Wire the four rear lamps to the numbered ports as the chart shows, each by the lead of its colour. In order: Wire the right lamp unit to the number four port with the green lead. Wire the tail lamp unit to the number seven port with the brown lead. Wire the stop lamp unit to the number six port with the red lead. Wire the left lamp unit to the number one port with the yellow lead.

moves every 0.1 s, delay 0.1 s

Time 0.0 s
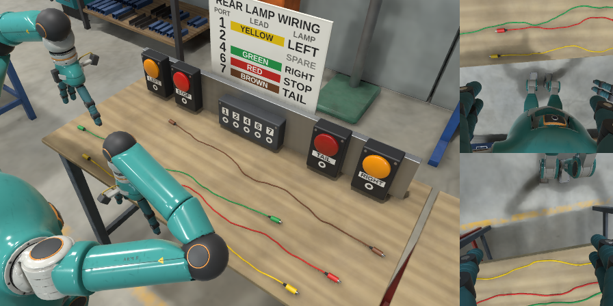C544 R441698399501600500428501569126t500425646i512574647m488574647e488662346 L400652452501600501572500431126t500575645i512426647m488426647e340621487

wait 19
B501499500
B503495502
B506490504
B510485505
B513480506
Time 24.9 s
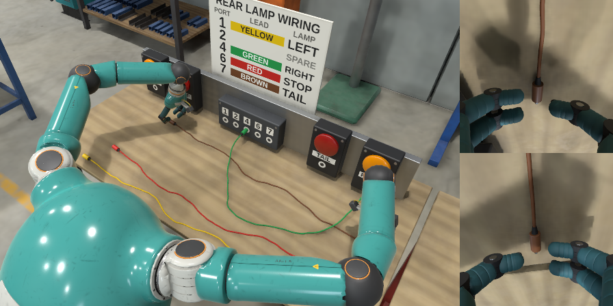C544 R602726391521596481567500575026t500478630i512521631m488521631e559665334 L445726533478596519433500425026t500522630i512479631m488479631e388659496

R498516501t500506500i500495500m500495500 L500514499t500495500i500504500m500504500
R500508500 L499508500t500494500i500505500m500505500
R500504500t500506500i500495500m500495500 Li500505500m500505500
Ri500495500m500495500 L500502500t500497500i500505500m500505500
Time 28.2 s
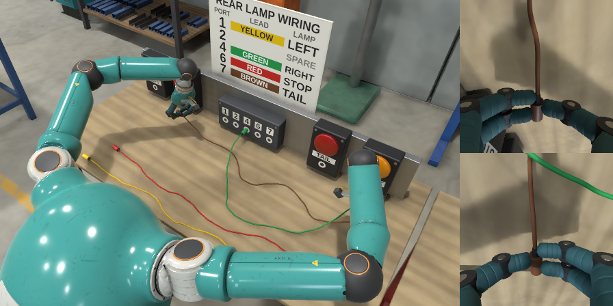C544 R593715403526596488541500591007t500486629i512509630m488512631e559662337 L458713522485596524418501443007t500514630i512491630m488489632e394654495

R479493529500474500500 L541494469500524499500e523494495
R479497528500473500500 L542498468500525499500e526498495
R479499528500473500500 L542501468500525499500e526499494
R478500529500474500500 L542501469500525499500
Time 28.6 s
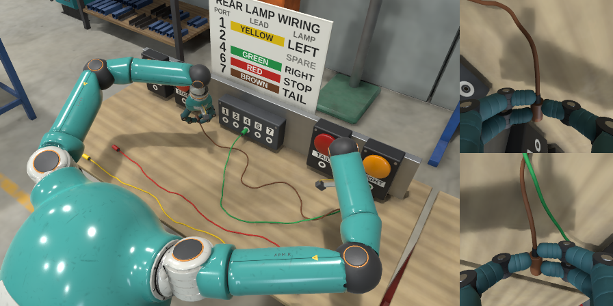C544 R585713414529596498508500600007t500486629i512509630m488512631e559662340 L474711510494596527404502472007t500514630i512491630m488489632e402652493

R479499529500474500500 L543500469500525498500
R479500528500474500500 L542500470500525498500
R479500528501474500500 L542500470500525499500
R479500528501474500500 L542500469500525499500e527501488
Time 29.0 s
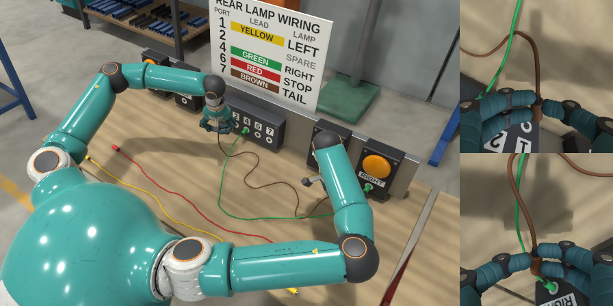C544 R574712428527596510464500593007t500486629i512509630m488512631e560663347 L495711495507596528401503514007t500514630i512491630m488489632e417654489

R479501528500473500500 L542500469500525498500e528502487
R480501529500473500500 L541500470500525498500e529504486
R481502531500474500500 L541503473500524499500e529508485
R485505531500476500500 L540506478500522499500e528509484
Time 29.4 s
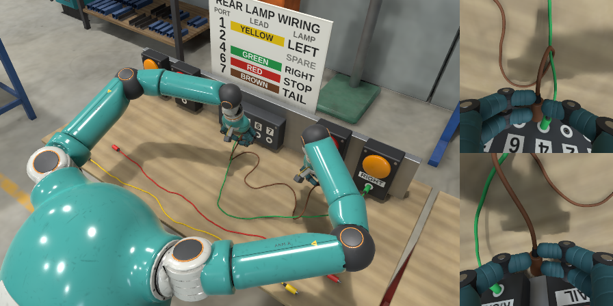C544 R566713441521596520431500572007t500486629i512509630m488512631e560665355 L513711482518596523413504549006t500514630i512491630m488489632e430656482

R494513529500483500500 L533513492500515499500
R503519525501490500500 L525519505500508499500
R507517519501495500500 L516518511500503499500i500509495
R507514512 L509514510
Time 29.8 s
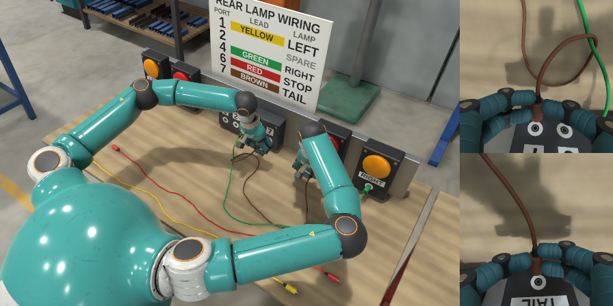C544 R565719452517596524419500558007t500486629i512509630m488512631e560669363 L525718482522596520421505562006t500514630i512491630m488489632e438662478

R504507506 L504507506
hold
R501500500 L500500500
hold
hold
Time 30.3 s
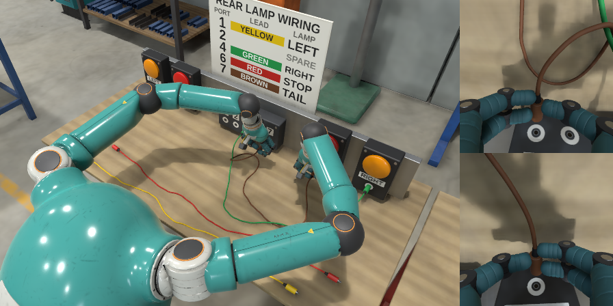C544 R567721453517596524419500558007t500486629i512509630m488512631e560670365 L526720484522595521421505562006t500514630i512492630m488489632e439663477

R503500503 L503500504
R506500507500501499500 L505500508
R507500509 L507501509
R506501509 L507501509
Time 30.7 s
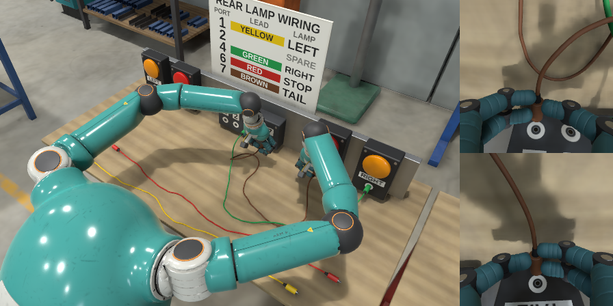C544 R569721456518596524419500559007t500486629i512509630m488512631e559671367 L528720486522595520421505562006t500514630i512492630m488489632e440664476

R506500507 L505500507
R505500506 L504500505
R503500505 L504500505
R503500505 L504500505
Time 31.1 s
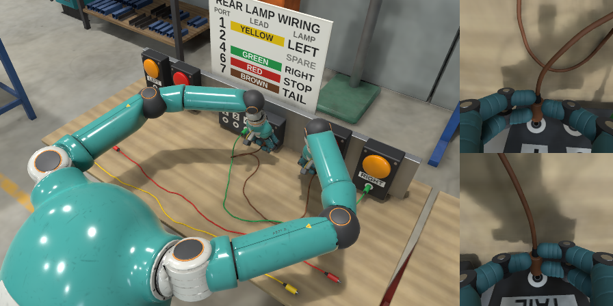C544 R571722458518596524419500559007t500486629i512509630m488512631e559672370 L530720489522595520421505562006t500514630i512492630m488489632e442665474

R504499504e499498502 L504500505
R504500505e498496503 L504501505
R505500506t500515491i500489494m500486493e498498505 L505500506t500485490i500510494m500514492
R506500507t500516489i500488493m500484491 L506500508t500483489i500511493m500516491
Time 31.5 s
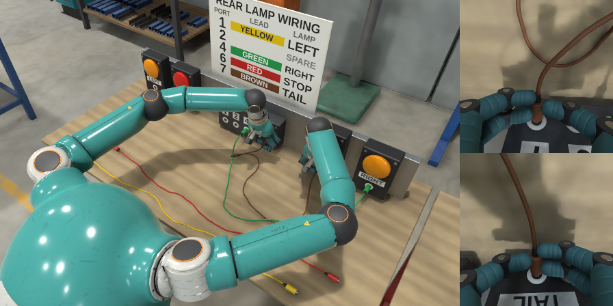C544 R571721460518596524419500559007t500486629i512508630m488512631e558670372 L531720490522595520421505562006t500514630i512492629m488489632e444666472

R507501509501500499500t500518488i500486492m500483490 L506502509t500481487i500512493m500517490
R509500510 L507500510i500513492m500517489
R508500509 L507501510
hold
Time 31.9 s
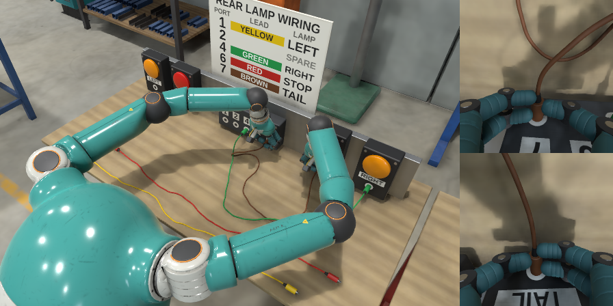C544 R572721461518596524419501559006t500486630i512508630m488512631e558671373 L532720492522596520421505562006t500514630i512492630m488489632e446667471

R505501505 L504501505
R503501503 L502501503
R501501500 L500501501
R500501499 L499501499
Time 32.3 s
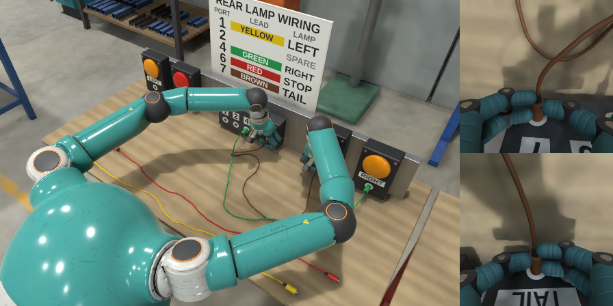C544 R572721461518595524419501559006t500486630i512508630m488512631e558671372 L532720492522595521421505562006t500514630i512492630m488489632e445666472

R500501499
Li500512493m500517490
Rt500516490i500489494m500485492 Lt500484489i500511494m500515491
Rt500514492i500490495m500487493 Lt500485490i500510495m500514492
Ri500491495 L499501499499500501500t500484489i500510494m500515491
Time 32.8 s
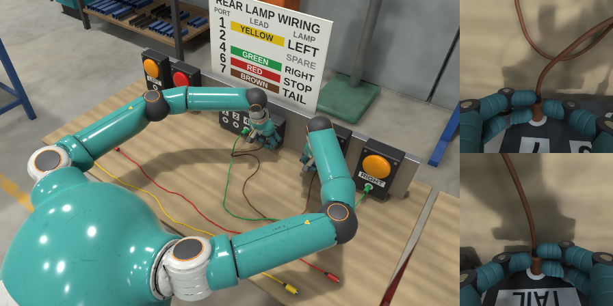C544 R572721461518595524419501559006t500487630i512508630m488512632e558671372 L532720492522595521421505561006t500514630i512492630m488489632e444666472

R501501500t500509494i500495497m500491495 L500501500t500489492i500506496m500510494
R501501501t500501498i500503499m500500497 Lt500498497i500497499m500501497
Rt500495499i500509500m500505498 Lt500505500i500491501m500494499
Rt500494500i500510501m500506499 Lt500506501i500490501m500493499
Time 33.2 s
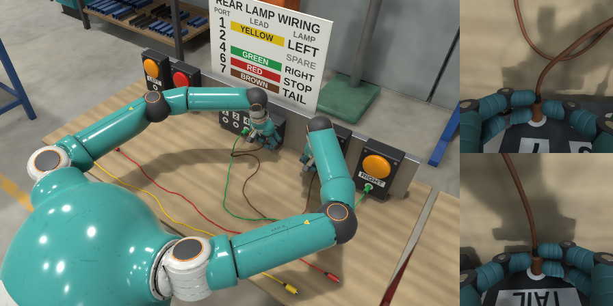C544 R572722461518595524419501559009t500486629i512511630m488513630e558671372 L532720492521596520421505561009t500514629i512489630m488488631e445667472

R500500500t500493501i500509501m500506500 L500499500t500506501i500492501m500493500
R500499500t500497501i500504501m500503501 Li500496500m500497500
Rt500499500i500501500 Lt500501499i500499500
R499498499t500501500i500499500 L499498499
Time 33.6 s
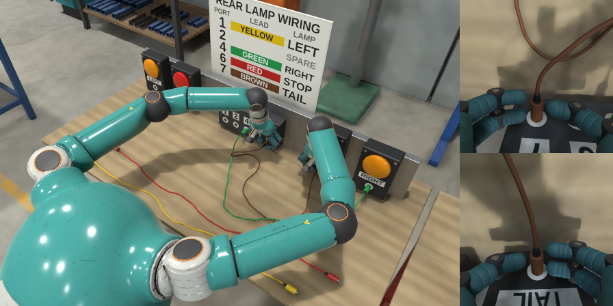C544 R573721461518595524419501559022t500480630i512519631m488518631e558671372 L532720491521596520421505561021t500520630i512481631m488482631e445666472

R496498495 L495497493t500499500
R492496489500500501500 L490494486
R488490484 L485483480e485482511
R486483481t500497500i500503500m500503500 L480472478500499500500t500503500i500497500m500497500
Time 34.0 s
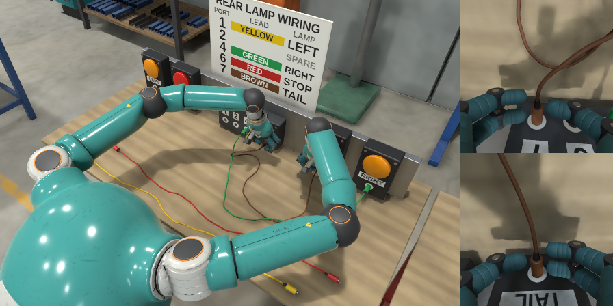C544 R569719457518595524419500559020t500481630i512518631m488518631e559670368 L528716486522596520421505561020t500519630i512482631m488482631e440662475

R485475477500502500500 L470470482500494500500
R487471474500506500500 L459476490500488500500i500498500
R492478469500513501500 L451486500500483501500
R497490464499519501500e501488474 L447496506499480502500e462486518
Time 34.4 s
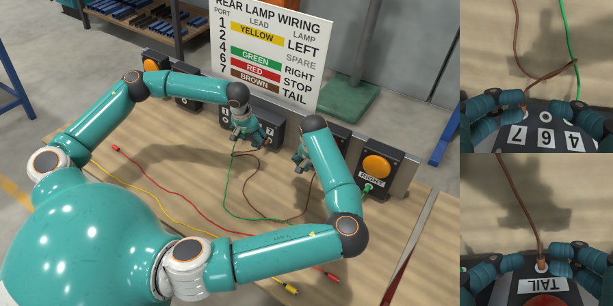C544 R564709445520595523425500567026t500478630i512521631m488521631e560665358 L511706481519595524413505548026t500522630i512479631m488479631e427653483

R501497463499522501500 L445501509499479502500
R502499464500522501500 L444501510499478502500
R502501465500522501500 L445501510499478501500
R503501465499523501500 L445501510500478501500e461493510
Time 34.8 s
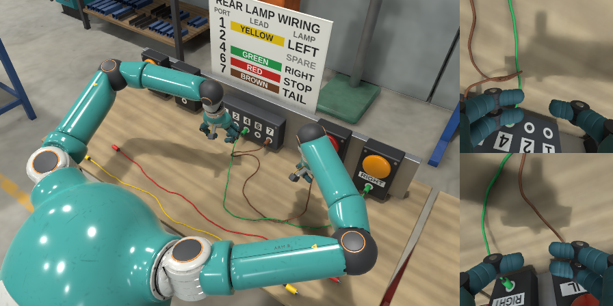C544 R565708429526595516451499587026t500478630i512521631m488521631e560662347 L487707485510596527402505519026t500522630i512479631m488479631e410650490

R503501465499523501500 L445501510500478502500e459493508
R503501465499523501500 L445501509499479502500e459495506
R503501464499523500500 L444502509499479502500
R503501465500523500500 L445501510500478502500
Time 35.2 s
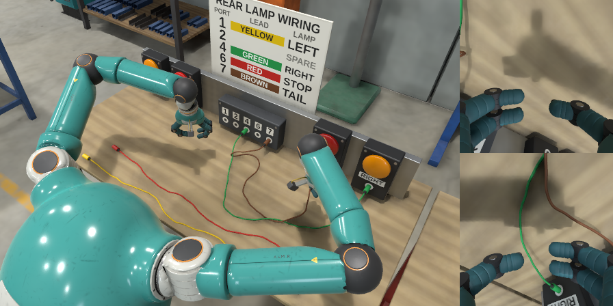C544 R566708416529596507479500598026t500478630i512521631m488521631e559660339 L466707489501596528400504491026t500522630i512479631m488479631e396648492

R503501465500523501500 L445501510500478502500
R503501465500523501500 L445501509500479501500
R503501465499522501500 L445501509500479501500e454500494
R503501465499522501500 L445501510499479502500
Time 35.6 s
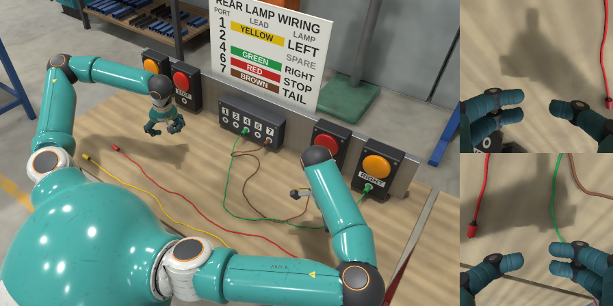C544 R568709398529596496517499599026t500478630i512521631m488521631e556658326 L439708493490596526410503456026t500522630i512479631m488479631e372648492

R504501465500523500500 L446500510499479502500
R503501464500523500500 L446501510500478501500
R503504463500522500500 L445502509500479501500
R503508462499520501500 L446504509500481502500
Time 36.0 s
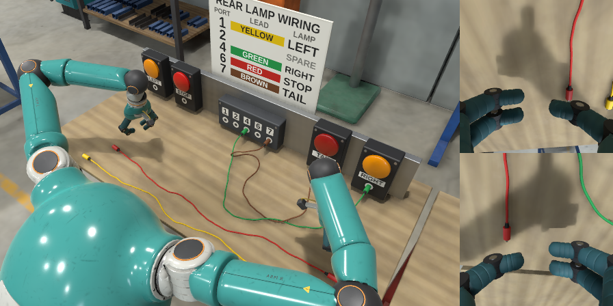C544 R569710382526596486549499587026t500478630i512521631m488521631e551656315 L415709497482596521428501430026t500522630i512479631m488479631e351651486

R502514468499513501500 L453511507500486502500
R501518475500507500500 L461519505500490501500
R500516483 L473519503
R499512489 L484515502
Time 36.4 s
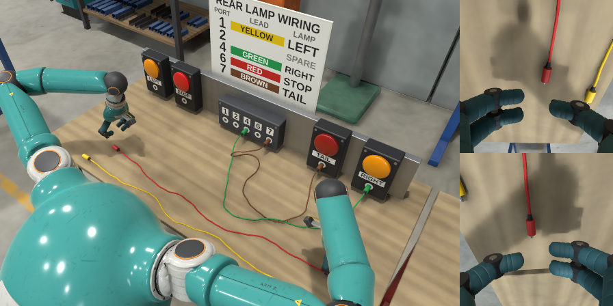C544 R569716371523596483560500580026t500478630i512521631m488521631e545654307 L398715500478596517440500420026t500522630i512479631m488479631e338655479

R500507494 L493509501
R500502498
hold
hold
R499505502 L501505497500501500500
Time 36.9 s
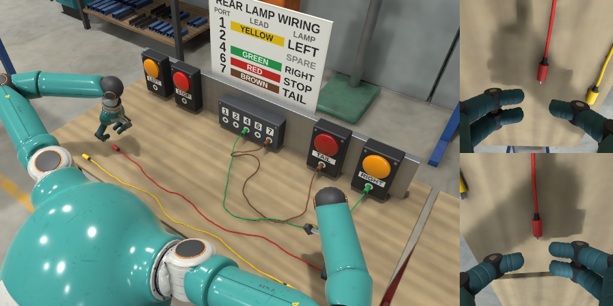C544 R569718369523596483560500580026t500478630i512521631m488521631e544653306 L396718500477596517440500420026t500522630i512479631m488479631e336656478

R498512504500499500500 L503512495500503500500
R496518505 L504519492500504500500
R495522506500499501500 L505522491500505500500
R496521505 L503522492500504500500
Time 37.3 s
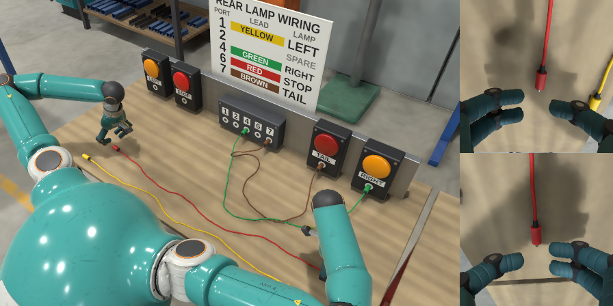C544 R568722371523596483559500580026t500478630i512521631m488521631e546654307 L397722498478596518437500422026t500522630i512479631m488479631e337656478

R497518503 L502519495500503500500
R499514500 L501515498
R500510500t500506500i500496500m500495500 L500511500t500494500i500504500m500504500
R500505500t500507500i500495500 L500506500i500505500m500505500
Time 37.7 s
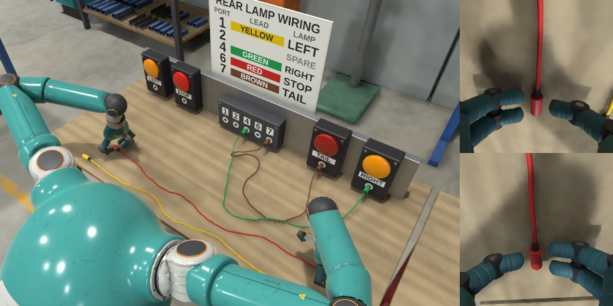C544 R567731372523596483559500581026t500478630i512521631m488521631e548656310 L398731496478596519434500425026t500522630i512479631m488479631e339658480

R500502500i500495500m500495500 L500503500t500494500i500505500m500505500
R500501500i500495500m500495500 Li500504501m500505500
Rt500502500i500495500m500495500 Lt500498500i500504501m500505500
Rt500502500i500495501m500495500 Lt500498500i500504501m500505500
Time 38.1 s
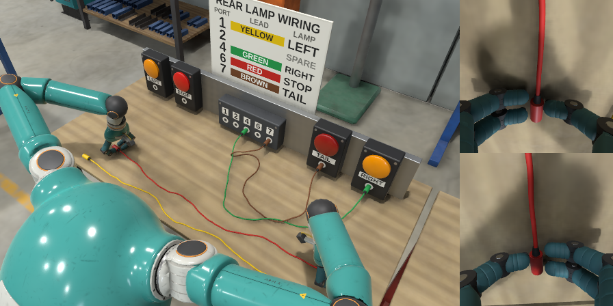C544 R567732372523596483559500581014t500484630i512516630m488516631e548656310 L398732496479596519434500425015t500516630i512484630m488484631e339658480

Rt500503500i500495501m500495500 Lt500497500i500504501m500505500
Rt500499500i500495501m500500499 Lt500496500i500504501m500502500
Ri500495500m500500499 Lt500501500i500504501m500499500
R500500500t500506496i500496498m500494497 L499500500t500498498i500501500m500503498
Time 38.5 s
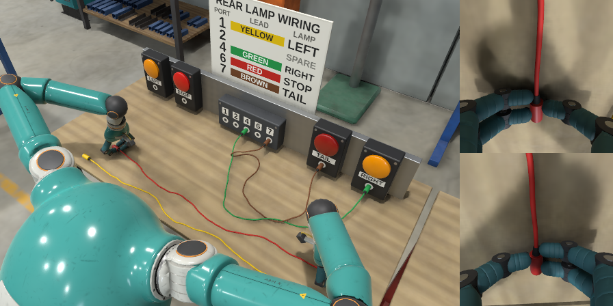C544 R567732372523596483559500581009t500485630i512511631m488512631e548656310 L398732496479596519434500425009t500514630i512489630m488488631e339658480

R499499500t500514491i500492495m500489495 L499500499t500491494i500506497m500509495
Rt500517489i500491493m500487493 Lt500484489i500510494m500514492
Rt500514492i500491494m500488494 L500499500t500482488i500513492m500516491
Lt500485490i500510494m500514493
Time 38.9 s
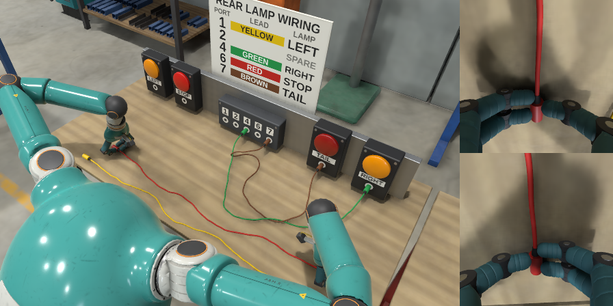C544 R567731372523596483559500581007t500486630i512509630m488512631e548656310 L398732496479596519434500425007t500514629i512491630m488488630e339658480

R500499500i500491495 Lt500487492i500508496m500512494
R500497501 L501498500m500513494
R499495501 L501495499t500486491
R498492501 L501491498
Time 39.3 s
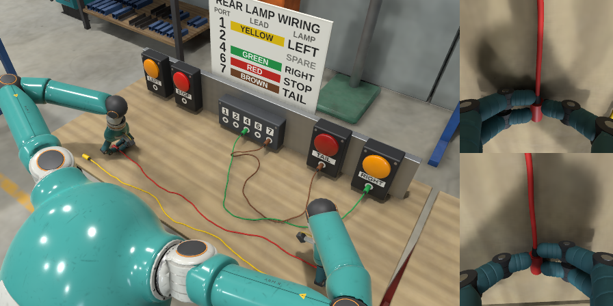C544 R567731372523596483559500581007t500487630i512509630m488512631e548655310 L399731496478596519434500425007t500514630i512491630m488488631e339658480

R498489501 L502488498
R498486502 L503486498
R497486502 L503486498i500509495
R497487502 L502487498
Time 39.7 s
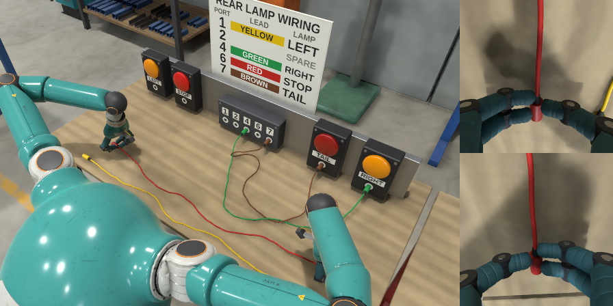C544 R566726373523596483559500581007t500487630i512509630m488512631e547655310 L399727495479596519434500425007t500513630i512491630m488488631e339657480

R498489502 L502489499
L501494499
hold
hold
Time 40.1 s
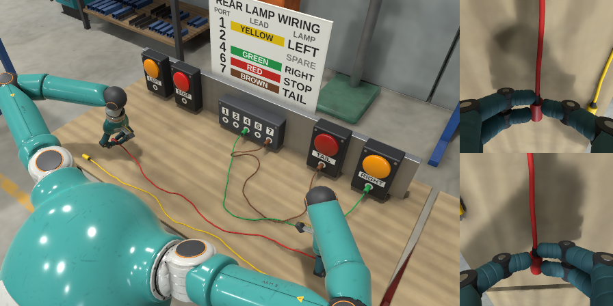C544 R565722374523596483559500581007t500487630i512509630m488512631e547655310 L400722494478596519434500425007t500513630i512491630m488488631e339656480

hold
R496494506500497500500 L503497503500503500500
R492488514500494500500 L506493506500506500500
R488482524500490499500 L509488510500509500500e504493501
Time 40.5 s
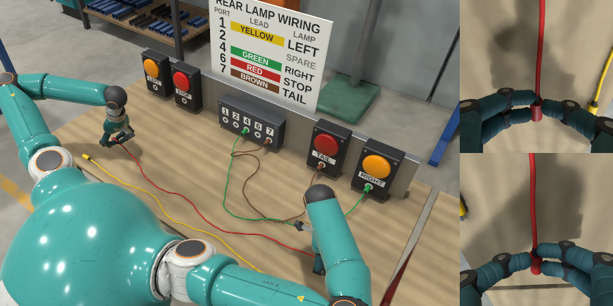C544 R564720375523596484557500582007t500487630i512509630m488512631e547655310 L401721495479596520431500427007t500513630i512491630m488488631e339656480

R484480533500487499500 L512485513500513500500e506493502
R479484541500483500500 L516483516500517500500
R476490546499481500500e518505545 L518485518500519500500
R475496549500480500500 L519487520500520500500
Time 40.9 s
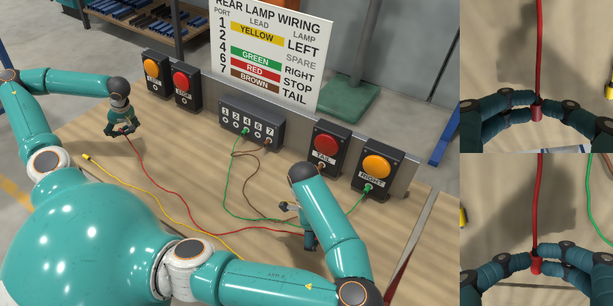C544 R555713393527596490534500594007t500487630i512509630m488512631e555658326 L408714502484596524416500446007t500513630i512491630m488488631e343653482

R475498550500479500500 L519491520501521500500
R474501550500479500500 L519495520501521499500
R475500550501480500500 L519498519500521499500
R475500550501480500500 L519500520500521500500
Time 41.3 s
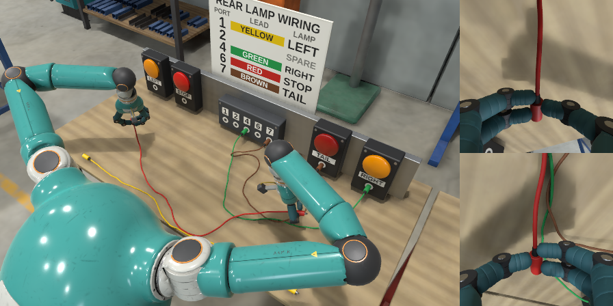C544 R544712415529596499504500600007t500487630i512509630m488512631e560661349 L416711511493596528403500475007t500513630i512491630m488488631e346653484

R475501549500479500500 L519500520501521500500
R475501549500479500500 L519500520501520500500
R475500550501479500500m500487493e491502545 L519500520500521499500
R475500550501479499500 L519501520500521499500
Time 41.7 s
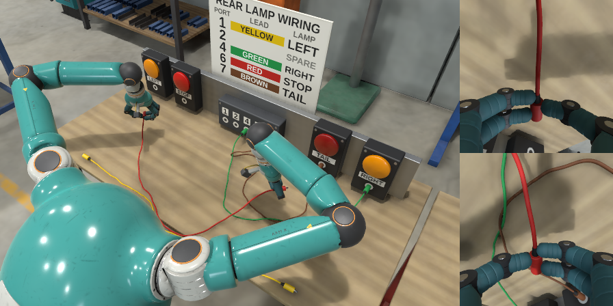C544 R534713437528596507473500596007t500487630i512509630m488512631e557663370 L425711519502595530400500506007t500513630i512491630m488488631e351654487

R475500549501479499500t500515490i500490494m500486493 L519501520501521500500e511499505
R475500549501479500500t500516489i500488493m500485492 L520500520501521500500e512498505
R476500550501479500500t500518487i500487492m500483490 L520500520500521499500
R476500550501479500500t500519487i500486492 L519502521500521499500
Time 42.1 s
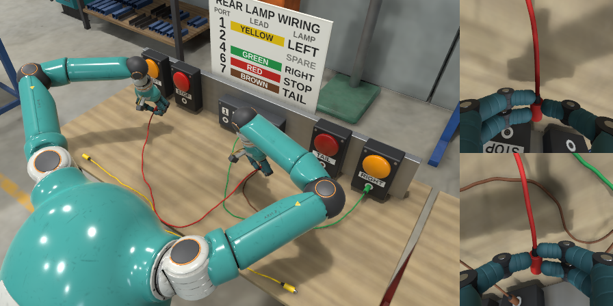C544 R523713459525596516445500583006t500487630i512508630m488512631e550664388 L433711528511595528407500536007t500513630i512491630m488488631e356654489

R476500550501480499500 L520503522501520500500
R478502549501481499500 L520506523501517500500
R482506547501482500500 L519511521500514500500
R492512539501487500500e481507523 L515515518500509499500
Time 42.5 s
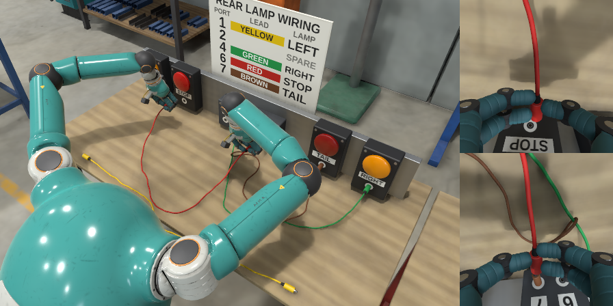C544 R513714480519596522423501564006t500487630i512508630m488512631e540667403 L442714538518595525419500559007t500513630i512491630m488488631e364656492

R502517531501493500500e486507516 L512516515
R508517521501497500500 L508513511
R509515513 L506509508501500500500
R506509506t500518487i500487492m500483491 L503505504
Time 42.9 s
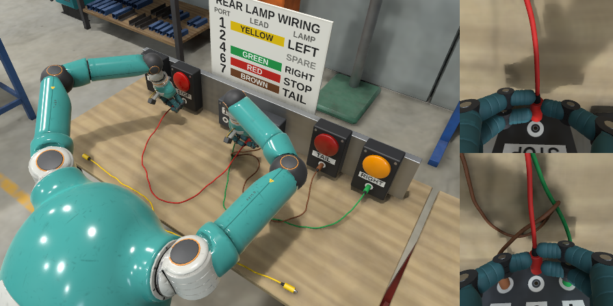C544 R515721490517596524419500559006t500487630i512508630m488512631e536670408 L446719543519595524421500561007t500513630i512491630m488488631e369659495

Rt500514490i500490494m500486493
hold
hold
L500500500
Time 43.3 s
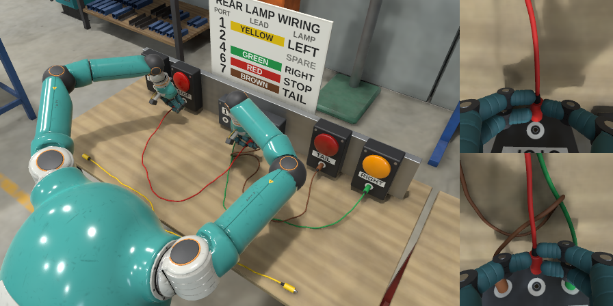C544 R516721490518595524419500559006t500487630i512508630m488512632e536671408 L446720543519595525421500561007t500513630i512491630m488488631e369659495

R501500501
R503499504 L502501503
R505499507 L505501506
R507499509 L506501507
R507499509 L505500507
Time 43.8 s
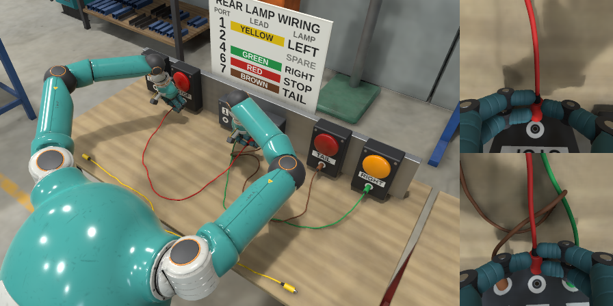C544 R517721492517595524419500559006t500487630i512508630m488512632e535671409 L447720544519595525421500561007t500513630i512491630m488488631e371660495

R505499507 L504500506
R504499505500501499500 L504500505
R504500505 L504500504
R503500505500500500500 L503500504
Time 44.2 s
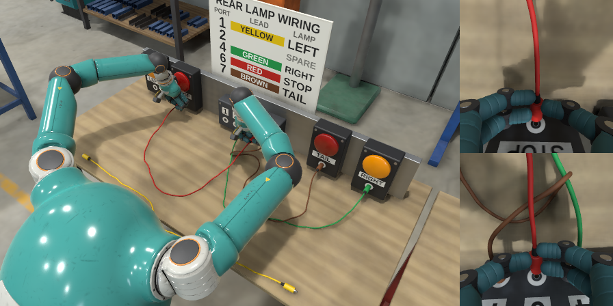C544 R519721495518595524420500559006t500487630i512508630m488512632e533671411 L449720547519595525421500561007t500513630i512491630m488488631e374660496

R503500505 L503500505
R504500505 L504500505
R505500507t500516489i500489493m500485492 L505500506t500485490i500510494m500514492e508499501
R506500508t500518487i500487492m500484490 L506500507500500500500t500484489i500511493m500516491e509499501
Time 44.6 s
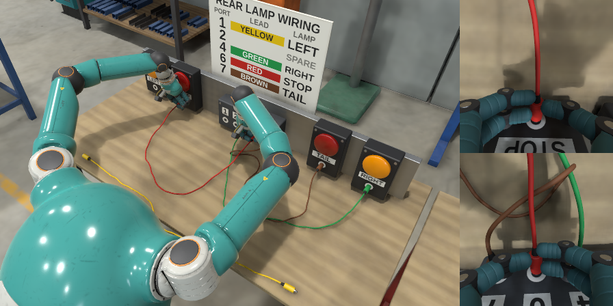C544 R520721497518596523419500559006t500486630i512508630m488512632e531671412 L450720549519595525421500561006t500513630i512491630m488488632e376661496

R507500509t500520486i500486491m500482490 L507500509t500482487i500513492m500517490e510499501
R508500511 L507501510t500481486
R507501509m500482489 L507500509
L505500507t500481487m500518490
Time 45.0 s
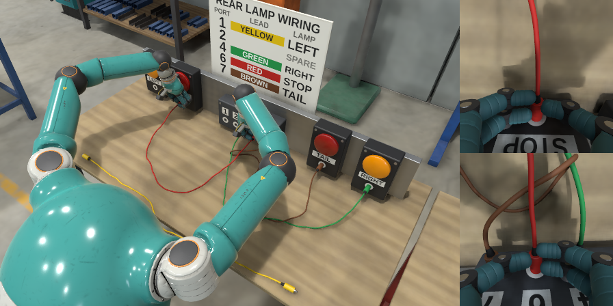C544 R521721498517596523419500559006t500486631i512508630m488511632e530672413 L451720550518595524421500561006t500513630i512491630m488488631e379661496

R505500506 L504500505
R503500503 L502500502
R501500501 L500500500
R500500499 L499500499
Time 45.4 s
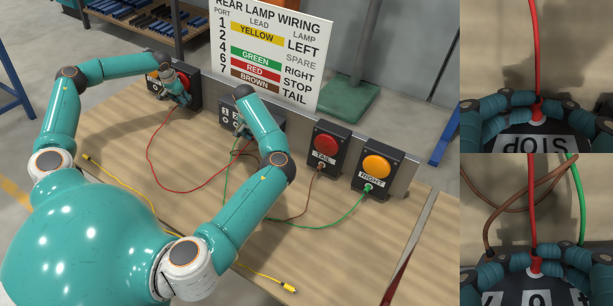C544 R521721498518596524419500559006t500486631i512508630m488511632e531671412 L451720550519595525421500561006t500513630i512491630m488488632e377660496

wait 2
Rt500517488i500488493m500485491
Ri500489493
Rt500515490i500490494m500486492 L500501500t500483487i500512493m500516490
R501500501t500508494i500497497m500494495 L501501500t500492494i500504497m500508495
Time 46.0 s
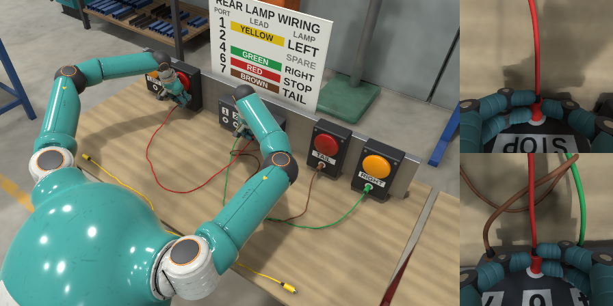C544 R521721498518595524419500559006t500486631i512508630m488511632e531671412 L451720550519595525421500561006t500513630i512491630m488488632e377660496

Rt500499498i500505500m500502498 Lt500502499i500494500m500498498
Rt500496499i500508500m500505499 Lt500506500i500491501m500494499
R500500501i500508500m500505499 L500500500t500507500i500490501m500493499
Rt500496500i500508501m500504500 Lt500506500i500494501
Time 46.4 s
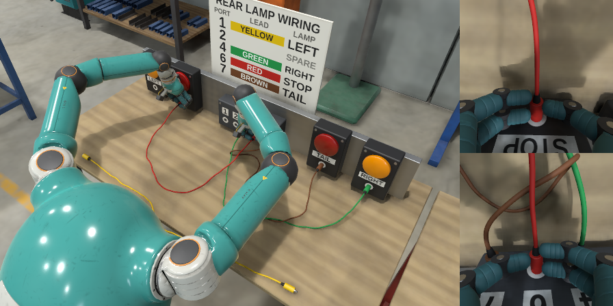C544 R522721498518596524420500559012t500484629i512512630m488514630e531671412 L452720550519595525421500561014t500516630i512485630m488485630e377660496

Rt500499500i500503501 Lt500502499i500498500m500498500
R500499500t500499500 L500498500
R497498496 L498498497t500499500
R492497489m500499500 L493497491
